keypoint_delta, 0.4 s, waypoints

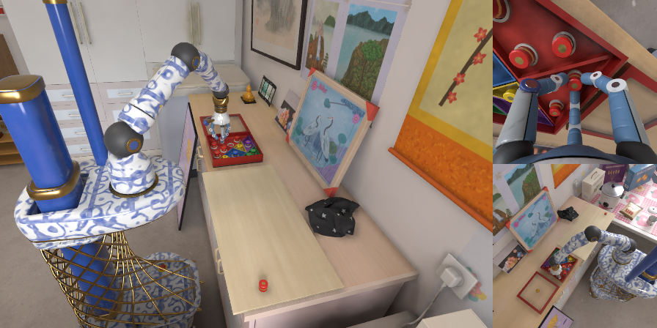R -101 687 1230, -1 100 4, -25 -4 97, 24, tips 0 -20 147, 17 9 146, -17 10 147. Base. Camera 723, 2 56 83, 100 -4 0

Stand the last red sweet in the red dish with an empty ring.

R500497500502501494498500507t500497500i503502500m498501500 B500500500
